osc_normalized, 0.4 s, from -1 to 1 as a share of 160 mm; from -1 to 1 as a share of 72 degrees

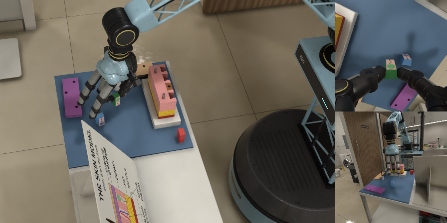R 858 45 968, 5 1 -100, 92 40 5, 15, tips 0 -21 176, 30 102 173, 0 18 178, -30 105 171. Camera 1026 1064 2237, -19 -58 -79, -97 22 7

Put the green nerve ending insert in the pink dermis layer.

[-0.470, -0.279, 0.187, -0.006, 0.001, 0.401, 1.00, 0.000, 0.000, 0.000, 0.000, -0.010, 0.003, 0.000, 0.000, 0.000, 0.000, -0.035, 0.017]
